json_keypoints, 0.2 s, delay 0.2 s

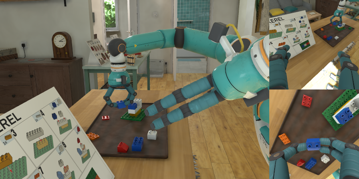R 466 -458 97, -1 0 -100, -95 -32 1, 26, tips 0 -23 129, 12 20 130, -12 20 130. L 426 86 281, 42 -70 -58, -86 -50 -2, 126, tips 0 75 145, 12 -74 147, -12 -74 147. Base. Camera 590 458 423, -19 -94 -27, -98 20 -3
{"right": {"points": [467.2, -457.3, 216.9, 487.9, -450.5, 96.6, 444.3, -465.1, 97.1], "thumb": [0.0, -23.1, 128.7], "index": [11.5, 19.9, 129.9], "middle": [-11.5, 19.9, 129.8]}, "left": {"points": [375.9, 170.3, 349.8, 363.4, 49.5, 279.2, 489.5, 123.3, 281.8], "thumb": [0.0, 75.1, 145.4], "index": [11.5, -74.1, 146.5], "middle": [-11.5, -74.1, 146.5]}, "base": [0.0, 0.0, 0.000]}

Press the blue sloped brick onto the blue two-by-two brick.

{"right": {"points": [458.8, -468.6, 226.3, 470.5, -460.3, 106.1, 445.4, -478.6, 106.4], "thumb": [0.0, -10.4, 122.3], "index": [11.5, 8.5, 125.0], "middle": [-11.5, 8.5, 125.0]}, "left": {"points": [375.8, 170.3, 349.9, 363.3, 49.5, 279.3, 489.4, 123.3, 281.9]}}
